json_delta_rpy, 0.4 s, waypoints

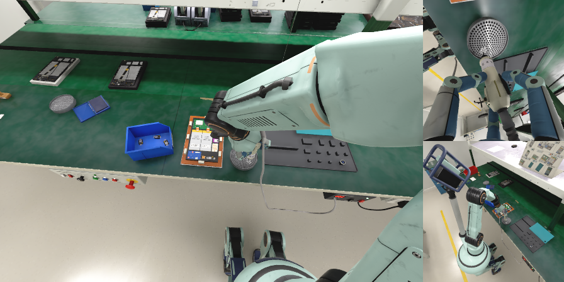R 355 103 130, 22 -42 -88, 73 -52 43, 34, tips 0 -22 146, 22 13 145, -24 14 146. Base. Head 5 58. Camera 50 216 636, 53 5 -85, 9 -100 0

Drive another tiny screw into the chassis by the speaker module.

{"arm": {"rotation": {"roll": 0.1, "pitch": -0.2, "yaw": 0.0}, "grip": 0.13, "thumb": {"thumb_x": 0.0, "thumb_y": 3.0, "thumb_z": -0.9}, "index": {"index_x": -5.4, "index_y": -3.1, "index_z": -2.2}, "middle": {"middle_x": 7.9, "middle_y": -6.3, "middle_z": -3.2}}, "base": {"forward": 0.0, "left": 0.1, "turn_left": 0.0}}
